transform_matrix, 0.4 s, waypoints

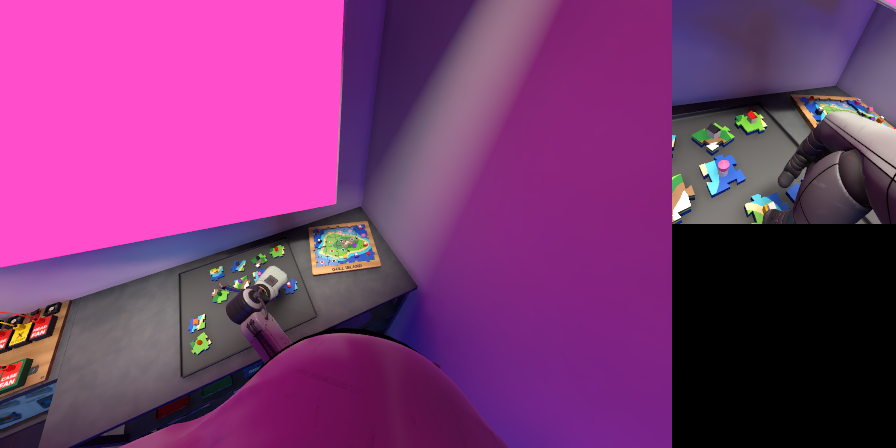R 443 313 68, 14 28 -95, 93 -38 2, 15, tips 20 32 148, 20 80 150, 8 52 90, -14 49 80. Base. Head 9 50. Camera 106 11 868, 64 10 -76, 15 -99 0
matrix: 0.352 0.926 0.138 0.443 0.882 -0.377 0.281 0.313 0.313 0.023 -0.950 0.068; gripper: 0.015; thumb: 0.020 0.032 0.148; index: 0.020 0.080 0.150; middle: 0.008 0.052 0.090; ring: -0.014 0.049 0.080
base: 0.000 0.000 0.000
head: 0.150 0.868

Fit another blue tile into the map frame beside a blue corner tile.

matrix: 0.715 0.633 0.297 0.442 0.594 -0.774 0.219 0.313 0.368 0.019 -0.929 0.065; gripper: 0.014; index: 0.020 0.081 0.150; ring: -0.014 0.048 0.079
